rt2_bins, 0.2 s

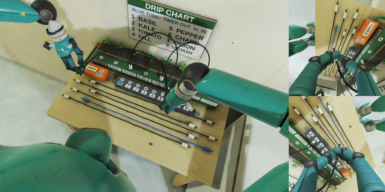R 410 -131 939, 5 16 -99, -87 49 3, 0, tips 0 -9 144, 12 -2 142, -12 13 147. L 427 249 944, -6 -29 -95, 97 20 -12, 0, tips 0 9 144, 12 1 143, -12 -14 147. Base. Camera 91 -140 1567, 45 15 -88, 38 -92 3

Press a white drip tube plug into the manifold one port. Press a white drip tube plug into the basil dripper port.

0 145 168 126 146 114 112 255 128 133 124 128 125 125 128 124 125 155 124 131 109 119 139 255 128 128 128 128 128 128 128 128 128 128 128 128
